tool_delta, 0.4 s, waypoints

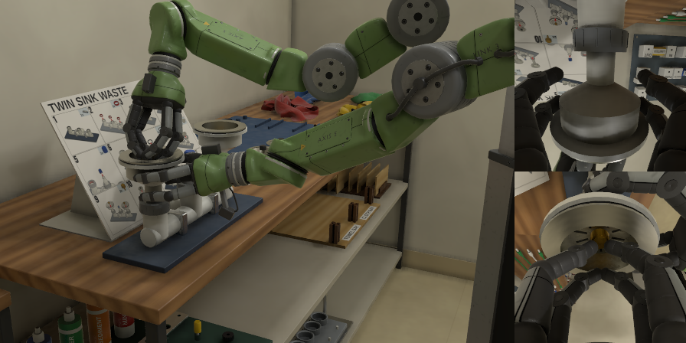R -195 298 1026, -16 89 -43, 94 0 -34, 6, tips 18 -10 145, 18 12 146, -18 6 146, -18 -4 146. L -182 347 1036, -94 21 28, -29 0 -96, 82, tips 18 49 147, 18 -49 147, -18 -51 146, -18 51 146. Base. Camera 492, 0 31 95, 100 0 0

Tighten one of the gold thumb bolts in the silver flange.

R506490499549500594494t500517491i500472485m500474484r500526484 L500501500500500499501t500500500i500500500m500542493r500458493 B500500499
